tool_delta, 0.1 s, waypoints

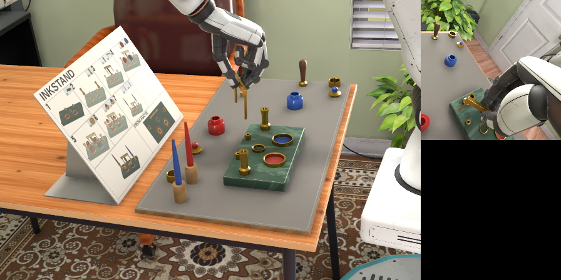R 21 577 1278, -1 100 2, 98 0 22, 4, tips 21 53 176, 33 78 178, 9 78 178, -14 61 80, -31 59 72. Camera 1513, -4 50 87, 100 8 0

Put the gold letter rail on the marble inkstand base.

R461488526500497541496t501509498i499496498m499496498r500500500l501500500
